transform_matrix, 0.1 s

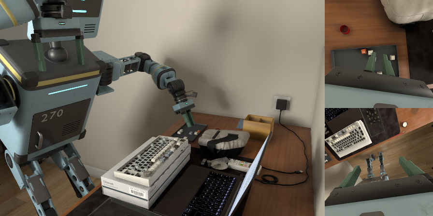R 400 -149 1216, 1 0 -100, 0 -100 0, 110. L 410 519 816, 47 -3 -88, -12 -99 -3, 19. Base. Camera 1073 -561 1319, -59 75 -31, 79 61 -2
right matrix: 1.000 0.000 0.008 0.400 0.000 -1.000 0.002 -0.149 0.008 -0.002 -1.000 1.216; gripper: 0.110
left matrix: 0.877 -0.117 0.467 0.410 -0.117 -0.993 -0.029 0.519 0.467 -0.029 -0.884 0.816; gripper: 0.019
base: 0.000 0.000 0.000

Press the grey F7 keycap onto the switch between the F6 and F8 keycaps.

left matrix: 0.868 -0.027 0.496 0.407 -0.028 -1.000 -0.004 0.530 0.495 -0.010 -0.869 0.798
